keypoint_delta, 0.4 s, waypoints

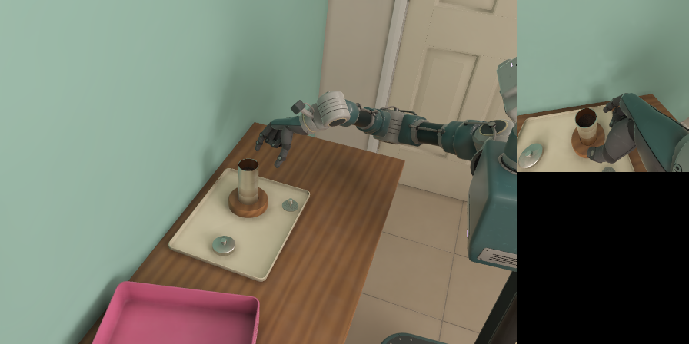R 36 819 1058, -44 84 -31, -58 0 82, 49, tips 15 5 125, 15 93 126, 6 44 74, -10 41 66, -21 40 60. Base. Camera 1002, 1 64 77, 100 -1 0

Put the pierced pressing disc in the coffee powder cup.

R570567491492506527523506484t500519500i500481500m500500500l500500500 B500500500
